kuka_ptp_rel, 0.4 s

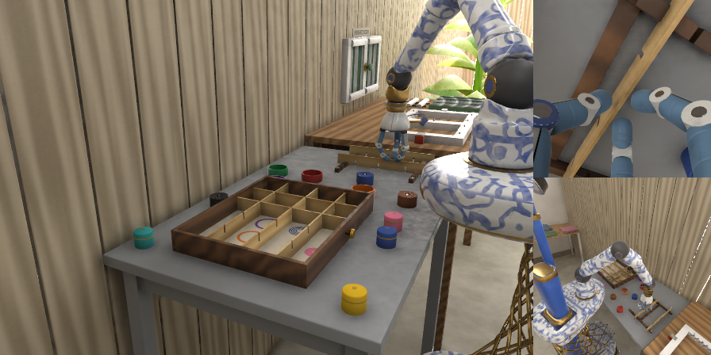R joints 74 42 17 108 -20 33 -118, 278 -389 50, 0 1 -100, 28 96 1, 19, tips 0 -18 146, 15 9 146, -15 9 146. Torso joints 569. Base. Camera 343 1056 458, 22 -92 -32, -97 -23 -2

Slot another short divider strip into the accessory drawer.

PTP_REL {A1 -0.59, A2 1.59, A3 -0.61, A4 -0.50, A5 -0.50, A6 -1.12, A7 0.47}
GRIP(21.9)
